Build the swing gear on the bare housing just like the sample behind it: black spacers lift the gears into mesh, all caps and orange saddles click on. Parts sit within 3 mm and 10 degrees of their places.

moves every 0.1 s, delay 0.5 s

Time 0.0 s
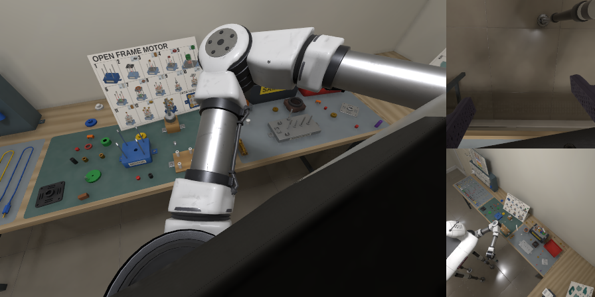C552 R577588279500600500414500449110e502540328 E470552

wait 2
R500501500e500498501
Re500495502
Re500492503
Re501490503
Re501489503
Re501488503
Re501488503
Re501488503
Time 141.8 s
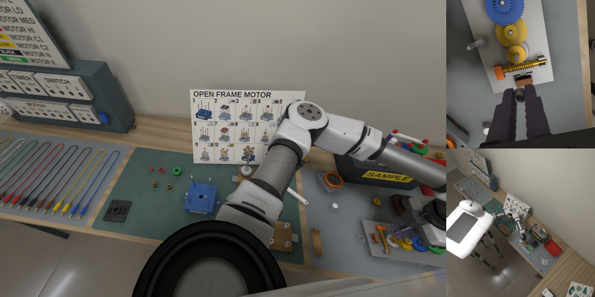C552 R625643284499600500485500401011e545576324 E491552

hold
R499509500
R499516500
R499517501
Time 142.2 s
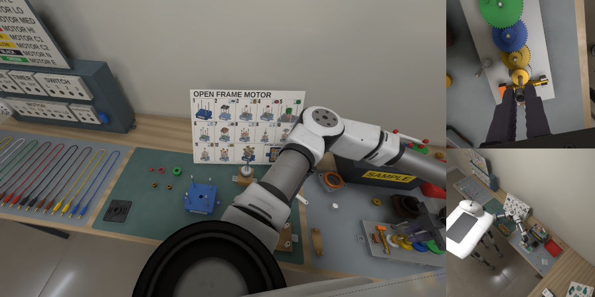C552 R632643283500600500485500401011e550576321 E491552

R500512501
R500512500
R500514500
R500514500
R500511500
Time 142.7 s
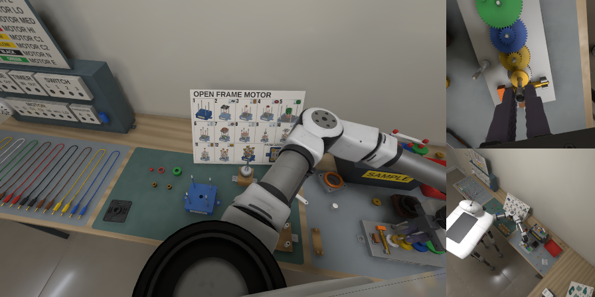C552 R631646283500600500485500401011e550577321 E491552

R500507500
hold
hold
hold
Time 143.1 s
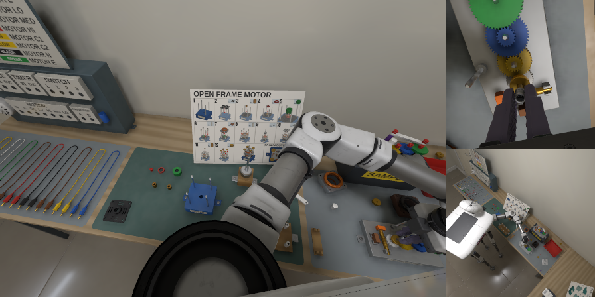C552 R631651283500600500485500401011e550580321 E491552

R500500500500500500510
R500500500500500500507
hold
hold
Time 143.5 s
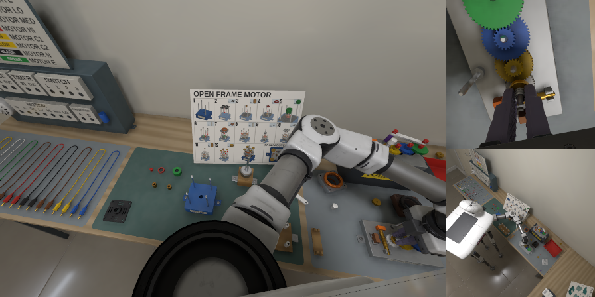C552 R631654283500600500485500401011e550581320 E491552

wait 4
R500494500
R500483500
R496471504
R490463510
R479471519500500500505
R467491530
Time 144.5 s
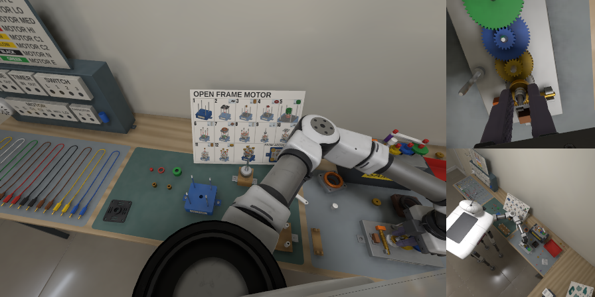C552 R631654283500600500485500401018e550581320 E491552

R459510538500500500511
R457519540
R458521539
R459520538
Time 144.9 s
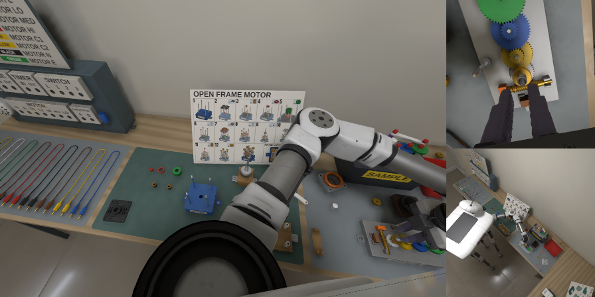C552 R630644285500600500485500401018e548576322 E491552

R465519532
R475519523
R486517513
R494512507
